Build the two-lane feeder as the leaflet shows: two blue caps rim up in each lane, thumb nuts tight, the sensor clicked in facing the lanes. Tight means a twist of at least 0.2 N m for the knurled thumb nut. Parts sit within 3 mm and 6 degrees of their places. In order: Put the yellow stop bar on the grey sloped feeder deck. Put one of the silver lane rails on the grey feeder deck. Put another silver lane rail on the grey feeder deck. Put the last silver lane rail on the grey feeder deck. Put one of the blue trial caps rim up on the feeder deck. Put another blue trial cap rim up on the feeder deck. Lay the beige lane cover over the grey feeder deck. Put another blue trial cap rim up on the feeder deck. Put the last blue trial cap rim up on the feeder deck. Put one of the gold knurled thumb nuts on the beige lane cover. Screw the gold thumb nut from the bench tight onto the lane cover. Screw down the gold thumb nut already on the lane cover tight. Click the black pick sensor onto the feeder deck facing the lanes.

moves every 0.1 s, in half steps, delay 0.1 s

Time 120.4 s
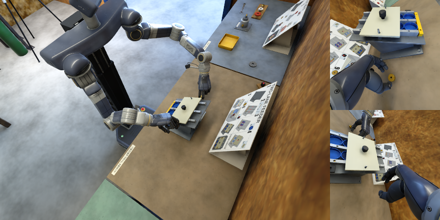C557 R485706343542587473586471541030t514524624i523569625m507569625r490540566l478540559e397723371 L534739424500600500504500600037t515479624i524426625m506427625r490460566l478461560e499685517

R499506486
hold
hold
hold
hold
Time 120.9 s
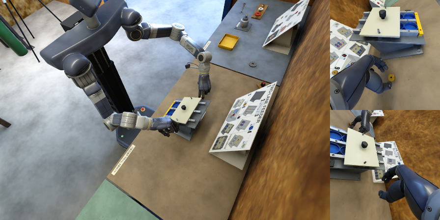C557 R486706342542587473586471541030t514524624i523569625m507569625r490540566l479539559e397723370 L534739424500600500504500600037t515479624i524426625m506427625r490460566l478461560e499685517

hold
R498498504
L500498500
hold
R498500500
hold
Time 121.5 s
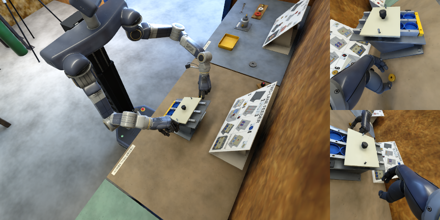C557 R486706342542587473586471541030t514524624i523569625m507569625r490540566l479539559e397723371 L534739424500600500504500600037t515479624i524426625m506427625r490460566l478461560e499685516

L498502502
L498520502e500504496
L498538500t500496500i500503500m500503500
L498538500t500495500i500504500m500504500
L496530500i500504500m500504500
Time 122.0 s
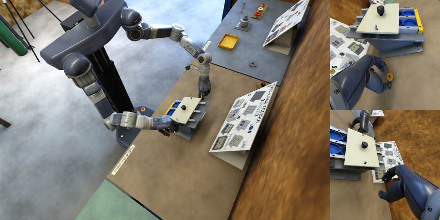C557 R486706342542587473586471541030t514524624i523569625m507569625r490540566l479539559e397723371 L534745424500600500504500600034t515477624i524428625m506428625r490460566l478461560e498688516

L498516500t500496500i500504500m500504500
Lt500497500i500504500m500504500
Lt500497500i500504500m500504500
Lt500497500i500504500m500504500
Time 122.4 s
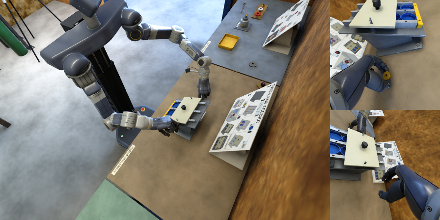C557 R486706342542587473586471541030t514524624i523569625m507569625r490540566l479539559e397723371 L534748424500600500505500600025t515473624i524433625m506434625r490460566l478461560e498689515

Lt500496500i500504500m500504500
Lt500501500i500499500m500504500
Lt500499500i500501500m501500500
Lt500493498i500503499m500502499r500500499l500499499
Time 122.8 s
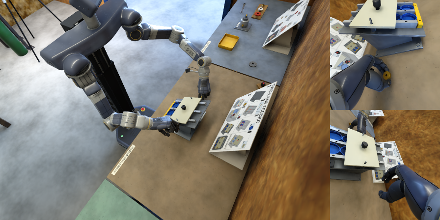C557 R486706342542587473586471541030t514524624i523569625m507569625r490540566l479539559e397723371 L534748424500600500504500600022t515473625i524435625m506437625r490460566l478461560e498689515

L498496502t501488497i499506498m500503498r500500497l501500497
L496480502t501491498i499504499l501499497
L496458500t501491498i499505499r500500497
L490432497496502494500r500500497l501499498e509470513
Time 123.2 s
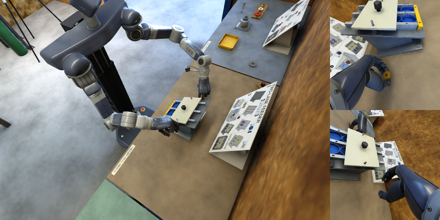C557 R486706342542587473586471541030t514524624i523569625m507569625r490540566l479539559e397723371 L534744424500600500504500600019t516470624i524435625m506437625r490460563l479460557e498687516

L480410493493502490500l500500498e507462522
L463400484491502485500r500500497l500500498e505460524
L447398473491504483500e505462518
L430408464489504483500r500499497l500499498e507462510
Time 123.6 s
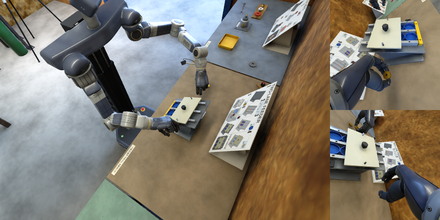C557 R486706342542587473586471541030t514524624i523569625m507569625r490540566l479539559e397723371 L527723420510599494507506600019t515470624i524435625m506437625r490460559l479460554e499679521

L416420454489504483500e510468501
L411434445489504481500e517470479
L411442435489504481500r499499498l500499498
L416456423491502483500
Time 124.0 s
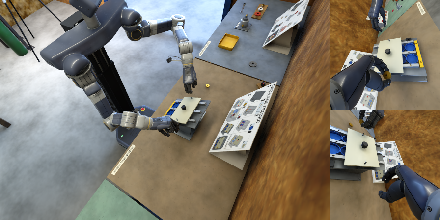C557 R486706342542587473586471541030t514524624i523569625m507569625r490540566l479539559e397723370 L509708408524596485511513599019t515470624i524435625m506437625r490459557l478459552e503672518

L421466412491502483500
L429480402489504483500r500498499
L437492397489504483500e518502387
L449504399491502485500e508506386
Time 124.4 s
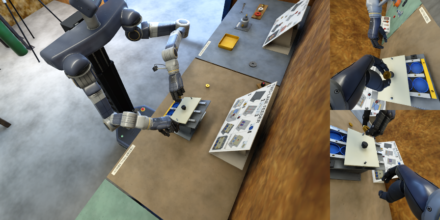C557 R486706342542587473586471541030t514524624i523569625m507569625r490540566l479539559e397723370 L494703387535591478515518597019t515470624i524435625m506437625r490457556l478458551e508670496

L459512406493502486500t501490497i499506498m500504499e498514396
L476526425495502490500t501488497i499507498e492520423
L493534448496500494500m500505498
L507534472t501487497i499508498m499506498
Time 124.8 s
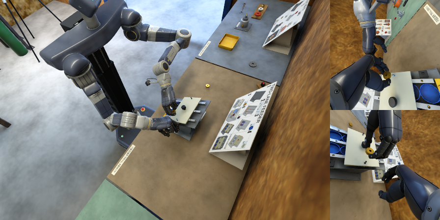C557 R485707342542587473586471541030t514524624i523569625m507569625r490540566l479539559e397723371 L489707371541587474518520596018t516470624i524435625m506437625r490457555l478458551e508672481

L513528489
L508514498498502500500t501487496
L502504502
hold
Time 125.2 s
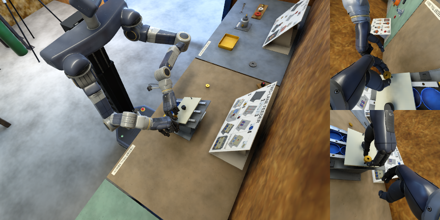C557 R486706342542587473586471541030t514524624i523569625m507569625r490540566l479539559e397723371 L490711368542587473518521596018t516470624i524436625m506438625r490457555l478458551e506676478

hold
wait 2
L500500504
hold
hold
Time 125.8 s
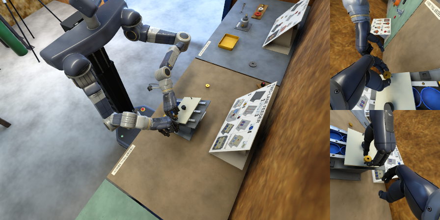C557 R486706342542587473586471541030t514524624i523569625m507569625r490540566l479539559e397723371 L491712368541587473518521596018t516470624i524436625m506438625r490457555l478458551e506676478

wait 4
L500498500500500502500
L502500500502500504500
L502504500
L502506498
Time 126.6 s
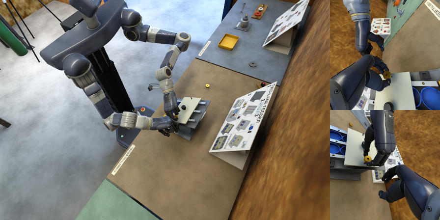C557 R486706342542587473586471541030t514524624i523569625m507569625r490540566l479539559e397723371 L491712368540588474518521596018t516470624i524436625m506438625r490457555l478458551e506676478

L502510498
L504508500
L502504500
Lt500487496
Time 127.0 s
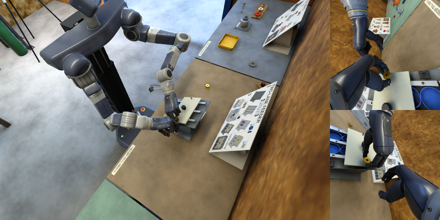C557 R486706342542587473586471541030t514524624i523569625m507569625r490540566l479539559e397723371 L492714367540588474518521596018t516470624i524435625m506438625r490457555l478458551e506677478

hold
hold
L500502502
L502506500t500491497i499506498m500504498
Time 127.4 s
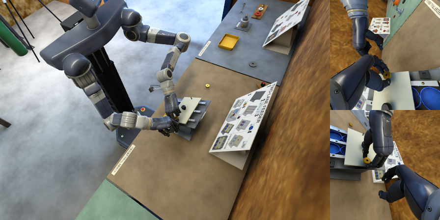C557 R485706342542587473586471541030t514524624i523569625m507569625r490540566l479539559e397723371 L492714367540588474518521596018t515470624i524436625m506438625r490457555l478458551e506677478

Lt500497499i500502499m500501499
Lt500501500i500499500m500499500
Lt500502500i500498500m500498500
L498494504t500503500i500496500m500496500
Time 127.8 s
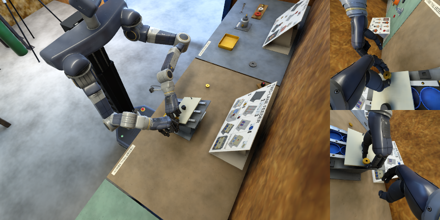C557 R485706342542587473586471541030t514524624i523569625m507569625r490540566l479539559e397723371 L492715367540588474518521596021t515472624i524434625m506437625r490457555l478458551e506678478

L490478507t500504500i500496500m500495500
L483462515i500496500m500495500r500502502l500501502
L488458529500500502500t500506500i500495500m500493500r500501504l500501503e509474519
L499462548500498504500r500502507l501503504e510478541
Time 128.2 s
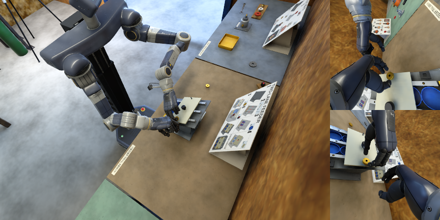C557 R485707342542587473586471541030t514524624i523569625m507569625r490540566l479539559e397723371 L490709370539588474518521596031t515476624i524429625m506430625r490458557l478459553e507674480

L522472573502496506500r500501506l501501505e508484573
L543482596504494508500r500501503e504486604
L554492607503494510500r500500502l500500503e494488618
L560500609503492512500r500500502e482492619
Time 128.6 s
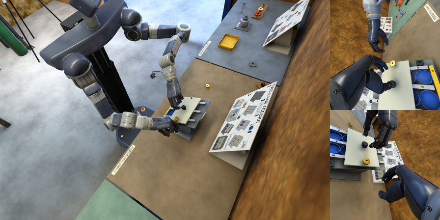C557 R486707342542587473586471541030t514524624i523569625m507569625r490540566l479539559e397723371 L499704389535591476513520597038t515479624i524427625m506427625r490459563l479461557e508671501

L565512606505492514500l500500502e472496613
L567522600507490514500r500500502e467498600
L571530594507490516500
L573538590507490516500
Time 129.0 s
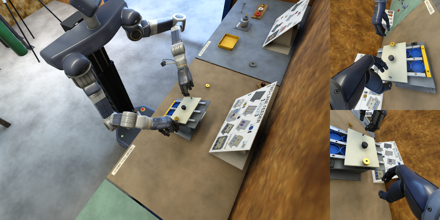C557 R486706342542587473586471541030t514524624i523569625m507569625r490540566l479539559e397723371 L511708409528594481505518598038t515480624i524427625m506427625r490459565l478461559e503671519

L576546586507488516500
L576550582507486516500e472516535
L576554576509486519500e481516521
L576558574511486519500e490516507
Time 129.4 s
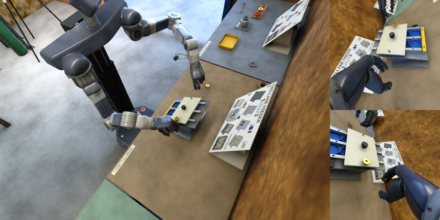C557 R486706342542587473586471541030t514524624i523569625m507569625r490540566l479539559e397723371 L530720429515598489492512599038t515480624i524427625m506427625r490459566l478461559e494676532

L574560570511486519500e496518498
L571558566511484519500e503514490
L559552555509486515500e507512484
L546544544508490508500
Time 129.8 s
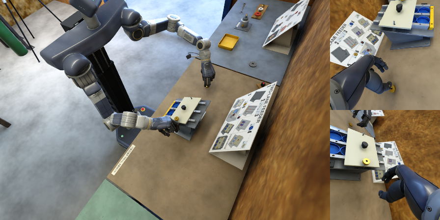C557 R486706342542587473586471541030t514524624i523569625m507569625r490540566l479539559e397723370 L545733444502600498480503598038t515480624i524427625m506427625r490459566l478461559e493679531

L527534527506496504500
L511526513
L502514504
hold
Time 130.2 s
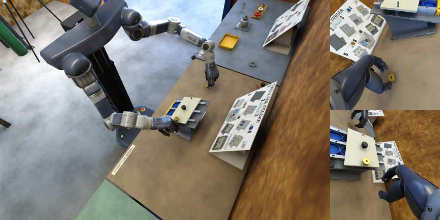C557 R486706342542587473586471541030t514524624i523569625m507569625r490540566l479539559e397723371 L549740448499600500479500598038t515480624i524427625m506427625r490459566l478461559e493682529

hold
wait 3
L496496498
hold
hold
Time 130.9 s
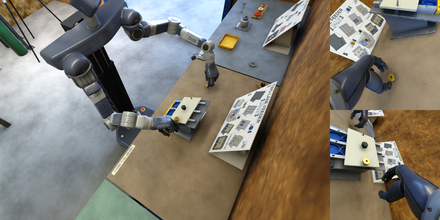C557 R486706342542587473586471541030t514524624i523569625m507569625r490540566l479539559e397723371 L549739448500600500479500598038t515480624i524427625m506427625r490459566l478461559e493682530

hold
L498518500
L498538500t500497500i500504500m501503500
L498540498t500496500i500505500m501504500
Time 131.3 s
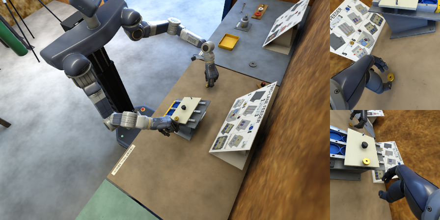C557 R486706342542587473586471541030t514524624i523569625m507569625r490540566l479539559e397723371 L549743447500600500479500598037t515479624i524427625m506427625r490459566l478461559e493684529

L498530500e500510492
L496516500t500497500i500505500m500504500
Lt500497500i500505500m500504500
Li500505500
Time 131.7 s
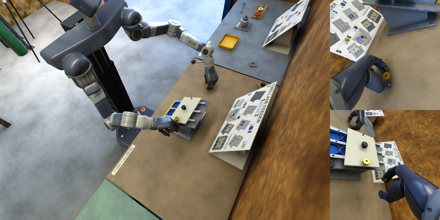C557 R486706342542587473586471541030t514524624i523569625m507569625r490540566l479539559e397723371 L549748447500600500479500598026t515475624i524434625m506433625r490459566l478461559e493686528

Lt500497500i500505500m500504500
Lt500497500i500505500m500504500
Lt500499501i499500500m500504501
Lt500501500m500504500
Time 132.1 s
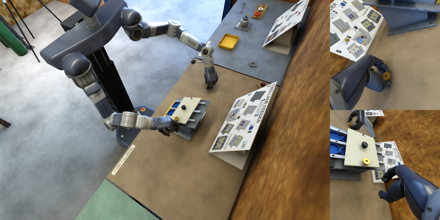C557 R486706342542587473586471541030t514524624i523569625m507569625r490540566l479539559e397723371 L549748447500600500479500598021t515474625i524437626m506437625r490459566l478461559e493686528

Lm500502500
Lt501493498i500505499m500501499
Lt501487497i500507498m500503498r500500497l501500497
Lt500491499i500505499m500501499
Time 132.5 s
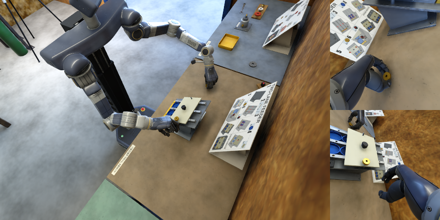C557 R486706342542587473586471541030t514524624i523569625m507569625r490540566l479539559e397723371 L549748447500600500479500598020t515473624i524438625m507438625r490459565l479461559e493686528

L498498500t500492499i499505499m500503499r500500497
Lt501491498i499506499r500500497l501500498
Lt502490497i499507498m499504498l500500498
Lt502488497i499508498m499505498r500500497l500500498
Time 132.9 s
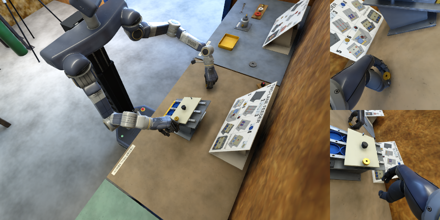C557 R486706342542587473586471541030t514524624i523569625m507569625r490540566l479539559e397723371 L549748447500600500479500598019t515472624i524438626m506438625r490460561l479460555e493686528

L498496500r500500497l500500498
L496480500l500499498
L492458496498498498500t502488497m500504499r500499497l500499498
L473440477494494492500t502487497i498509497l500499498
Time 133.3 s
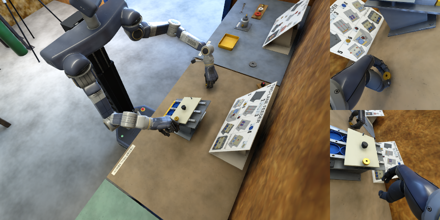C557 R486706342542587473586471541030t514524624i523569625m507569625r490540566l479539559e397723371 L549745447500600500479500598018t515472624i524438626m506439624r490460559l479460553e493685528

L450430457491488485500e490474530
L431426440487484481500r499499499l500499499e490470530
L422430428483482479500
L420434420481482479500t502485496i499510497m500505498r500499499
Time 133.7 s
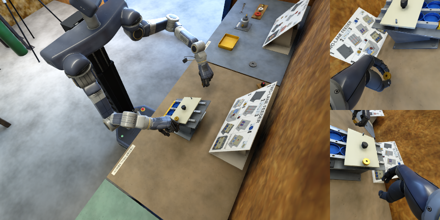C557 R486706342542587473586471541030t514524624i523569625m507569625r490540566l479539559e397723371 L536728435514599491469513594018t515472624i524438626m506439625r490458556l478459551e491679535

L420436416479482479500r500499499
L422438414477480479500
L426442418477480479500
L436448426479482479500
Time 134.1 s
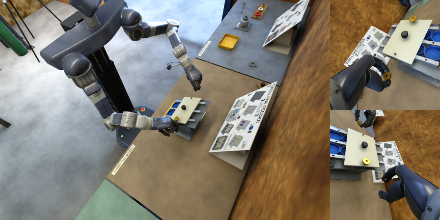C557 R486706342542587473586471541030t514524624i523569625m507569625r490540566l479539559e397723371 L522717418529594480460531587018t515472624i524438626m506439625r490457556l478458551e491686530

L447458437481484483500
L462474452487490489500
L478488465494496494500
L495506480498498496500
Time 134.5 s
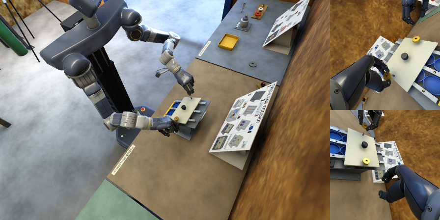C557 R486706342542587473586471541030t514524624i523569625m507569625r490540566l479539559e397723371 L512709404541587473456545578018t515472624i524438626m506439625r490457556l478458551e491701513

L507518490
L506514496
L500504500
hold
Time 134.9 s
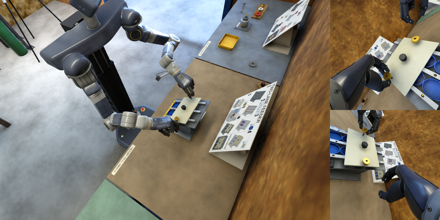C557 R486706342542587473586471541030t514524624i523569625m507569625r490540566l479539559e397723371 L513712403542587473456545578018t515472624i524438626m506439625r490457556l478458551e490703512

hold
Lt503484496i497510497
hold
hold
L500498502
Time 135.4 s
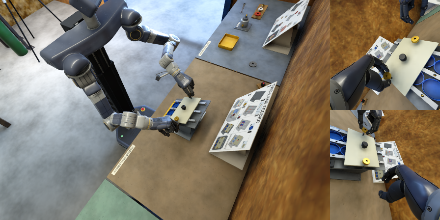C557 R486706342542587473586471541030t514524624i523569625m507569625r490540566l479539559e397723371 L513712403542587473456545578018t515472624i523438626m506439625r490457556l478458551e490703512

hold
hold
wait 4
L496498502498502502500
L496498504496504506500
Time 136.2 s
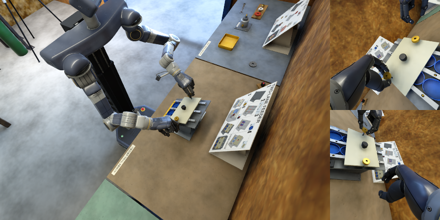C557 R486706342542587473586471541030t514524624i523569625m507569625r490540566l479539559e397723371 L513711403541587472457546578018t516472624i523438626m506439625r490457556l478458551e490703513

L498500502
L500502500498502502500
L502506498
L502508498t501485496i499512496m500504499
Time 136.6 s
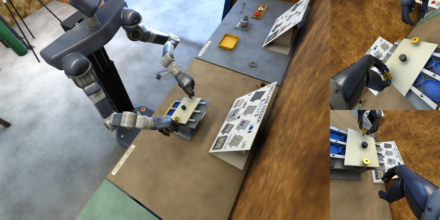C557 R486706342542587473586471541030t514524624i523569625m507569625r490540566l479539559e397723371 L513712403539587470457546578018t516472624i523438626m506439625r490457556l478458551e489703514

L502508498e502496500
L502508498
hold
hold
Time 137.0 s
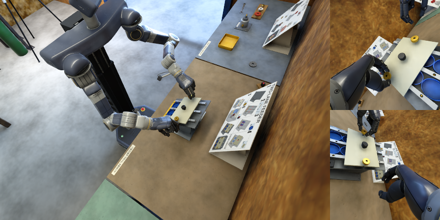C557 R486706342542587473586471541030t514524624i523569625m507569625r490540566l479539559e397723371 L514714402539587470457546578018t514472624i524438626m506439625r490457556l478458551e489703514

hold
R497494518t501492500i500508500m500508500 L500504500
R496492540 L502508498t502489497i498509497m500504498
R498492568 Lt501496499i499503499m500501499
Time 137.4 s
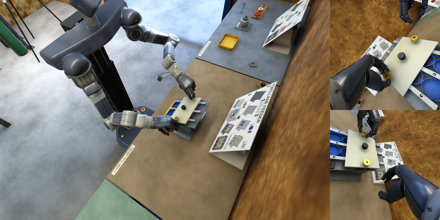C557 R485706346542587473586471541042t515518624i523575625m507575625r490540566l479539559e397723372 L515715402539587470457546578018t514472624i524438626m506439625r490457556l478458551e489703514

R501496590500502500500 L498498502t500501500i500499500m500499500
R509508595502502500500t500499500 Lt500502500i500498500m500497500
R516520581 L498498502t500501500m500499500
R519530553 L498498500502498496500t500501500i500499500m500498500
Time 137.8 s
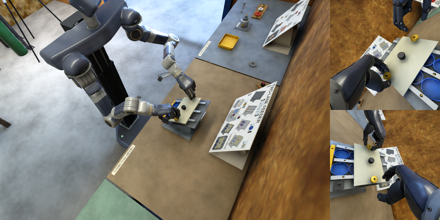C557 R487707363542587473587471540046t515516624i523577625m507577625r490540566l479539559e396726378 L515715402539587470457546578022t514474624i524436626m506437625r490457556l478458551e489703514

R521536525500502498500 L496500500506496494500t500506500i500492500m500493501r500501501l500501501
R516532505 L496500500504496496500t501512500i500484499m500486500r500503503l500500503
R512524497 L498498498t501509500i500488499r500502506l500501503
R520508503 L505490486l501503504
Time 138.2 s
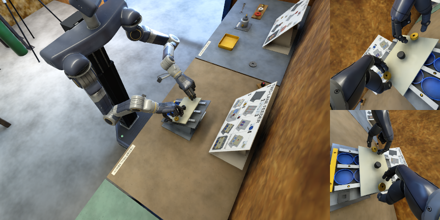C557 R492714367542587473587470539046t515516624i523577625m507577625r490540566l479539559e394728383 L515715402541587473456545578044t515483624i524423625m506425625r490460559l478459554e489703512

R527494515 L513484479r500500503l501502504
R523494523 L523482485r500500502l500500503
R512500529 L528482495r500500502l500499503
R516498531t501507500 L526480491r500500502
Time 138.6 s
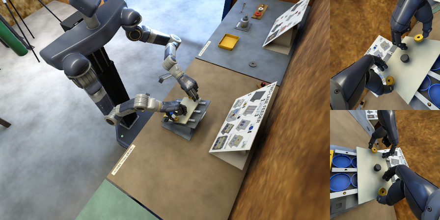C557 R496714371542587473587470539054t514508624i523577625m507577625r490540566l479539559e396727382 L519712399541587474456545578054t515491625i524422625m506423625r490460563l478460558e493700509

R527492523t501510500 L521480479t500491499r500500502
R532484504t500512499 L504486466t501490499r500500502
R527480483t498511499 L486494461t503490499r500500502l501501501e514494463
R510482466t497506499 L469506472t503495500e503504472
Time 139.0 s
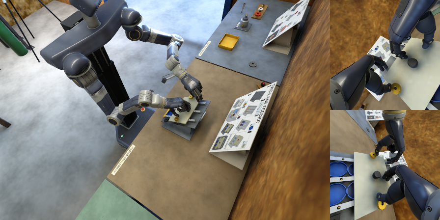C557 R502712373542587473587470539044t517518624i523577625m507577625r490540566l479539559e400726381 L522709394541587473456545578045t512483624i524422625m506423625r490460565l478460559e496698505

R492488464t498501500 L458514490t504498501e493516488
R475498473t499497500 L463516512t501503501
R467508486t500494501 L478514529t500506501
R468516504t501492501 L500510538t499507500
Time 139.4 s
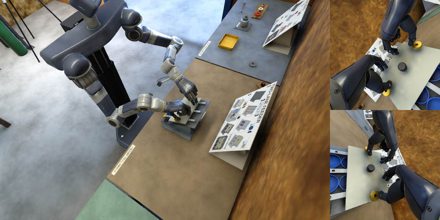C557 R499711366543586473587469539039t512523623i523577625m507577625r490540566l479539559e400725378 L514712394541587473457545578040t519477624i524422625m506423625r490460566l479461560e494701504

R473518519t503490501 L516504537t496509500
R488516531t506492501 L529496526t493509500
R502510540t508497501 L537486516t490506500
R518502537t508501501 L538480498t489499500
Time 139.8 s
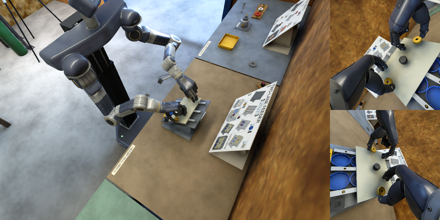C557 R496714369542586473587470539053t512509624i523577625m507577625r490540566l479539559e397727381 L517713398541587473456545578054t521491624i524422625m506423625r490460566l479461560e492702508

R529494526t506506500 L529480482t491493500
R532486506t503509500 L508486466t496490500e522482467
R527480485t499509499 L486494463t502494500e516490465
R510482470t496507500 L469502474t505496500
